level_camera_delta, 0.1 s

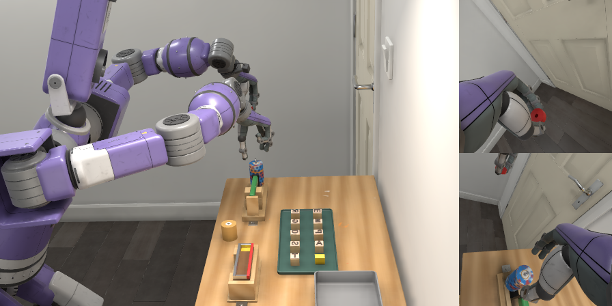R 19 665 1569, 0 100 0, 72 0 69, 60, tips 15 10 124, 24 84 125, 6 84 125, -10 40 66. L 12 625 1821, 0 100 0, -54 0 -84, 19, tips 15 -28 124, 24 -62 126, 6 -63 125, -10 -42 56. Base. Camera 796, -3 39 92, 100 8 0

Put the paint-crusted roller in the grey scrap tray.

R501504501500500500501t500500500i500500500m500500500r500500501 L500500500500500500486t502483495i498508497m501508497r500500500 B500500500
